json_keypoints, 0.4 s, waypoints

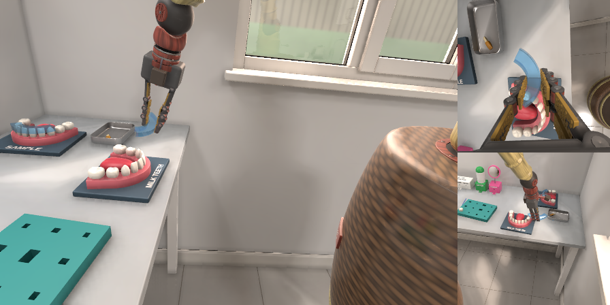R 716 -117 917, 30 -5 -95, -88 -41 -25, 26. Camera 258 409 1153, 35 -84 -42, -90 -43 10
{"arm": {"points": [679.9, -110.5, 1031.7, 736.2, -107.6, 923.3, 695.7, -126.4, 911.6]}}

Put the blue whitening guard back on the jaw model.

{"arm": {"points": [661.2, -37.8, 1032.4, 699.9, -31.1, 917.1, 662.3, -48.2, 911.1]}}
